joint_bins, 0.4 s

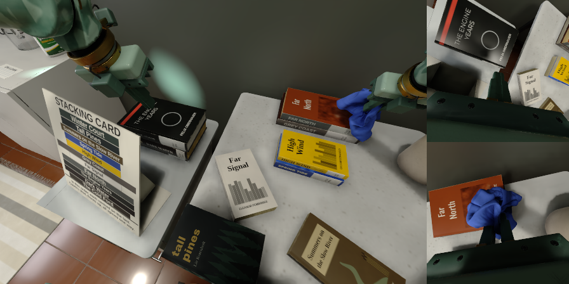R joints 95 58 -71 97 92 -96 78, 654 -364 877, 47 -9 -88, -20 -98 0, 11. L joints 148 55 -118 124 123 -77 86, 505 199 946, 29 -20 -93, -4 -98 20, 0. Torso joints 169. Base. Head 9 52. Camera 222 11 1193, 61 9 -78, 15 -99 0

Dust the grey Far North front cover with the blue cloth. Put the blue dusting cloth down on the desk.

146 115 114 154 187 81 172 14 128 128 128 128 128 128 128 0 128 128 128 128 128 128
